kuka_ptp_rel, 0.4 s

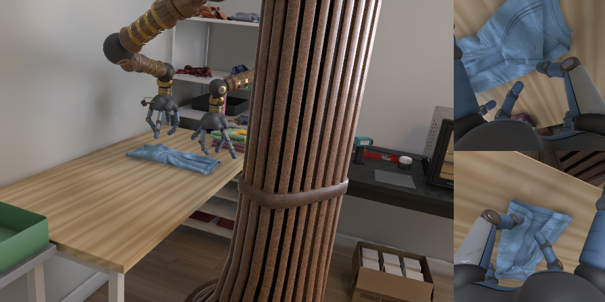R joints 34 58 -122 108 48 -74 -9, 449 -28 859, 0 0 -100, -15 99 0, 36, tips 0 -28 178, 145 0 158, 0 28 179, -146 0 157. L joints 33 58 -100 81 59 -76 -71, 683 111 893, 1 0 -100, 59 81 0, 44, tips 0 32 179, 145 0 158, 0 -32 179, -146 0 158. Torso joints 558. Base. Camera -981 888 1427, 78 -54 -32, -54 -83 9

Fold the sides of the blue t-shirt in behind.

R: PTP_REL {A1 0.01, A2 0.04, A3 0.03, A4 0.06, A5 0.04, A6 -0.04, A7 0.01}
R: GRIP(35.7)
L: PTP_REL {A1 6.08, A2 1.63, A3 0.13, A4 9.81, A5 -0.10, A6 -5.20, A7 9.70}
